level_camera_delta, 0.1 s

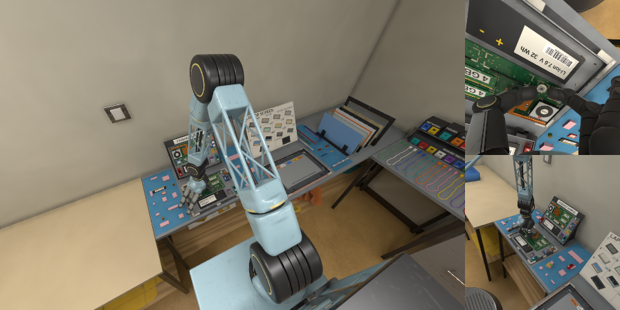R -193 917 555, -9 100 3, -55 -2 -83, 17, tips 0 -21 158, 30 124 157, 0 19 161, -30 124 158. Base. Camera 936, 0 72 69, 100 0 0

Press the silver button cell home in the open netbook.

R500500499498500495489t500504500i500500500m500494500r500501499 B500500500
